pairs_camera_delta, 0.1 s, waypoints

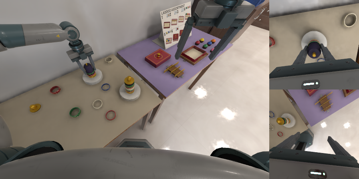R 242 -136 397, 0 56 83, 100 3 -2, 128. L -313 -134 688, 0 56 83, 78 -51 35, 58. Base. Camera 571, 0 -56 -83

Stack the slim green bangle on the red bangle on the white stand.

R: position x=+0 y=+0 z=+0 rotation rx=+0.1 ry=+0.0 rz=+0.0 | L: position x=+0 y=+5 z=+7 rotation rx=+0.1 ry=+0.5 rz=+0.5 grip=+30 | base forward=+0 left=+0 turn_left=+0.0
